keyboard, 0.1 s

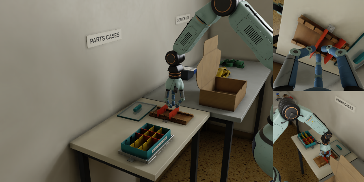R 177 555 1248, -1 100 1, -84 -1 55, 19, tips 0 -18 147, 15 9 146, -15 9 147. Base. Camera 626, -1 35 93, 100 3 0

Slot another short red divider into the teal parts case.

> f5 z4
